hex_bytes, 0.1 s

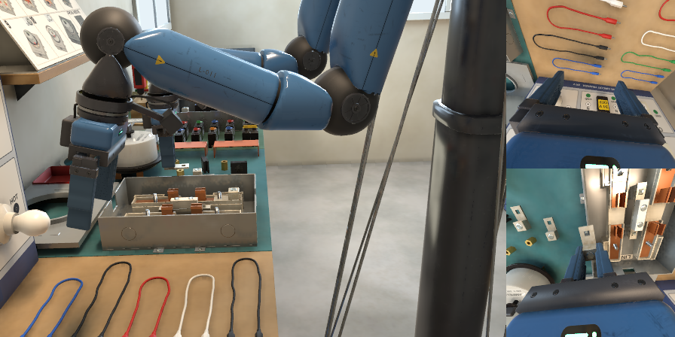R -202 362 1057, 0 100 0, 10 0 -100, 23. L -229 272 618, -24 97 -5, 2 -5 -100, 94. Base. Camera 475, -1 35 94, 100 3 0

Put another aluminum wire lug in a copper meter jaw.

7708F881E805805827FFF800800800800800800000800800800
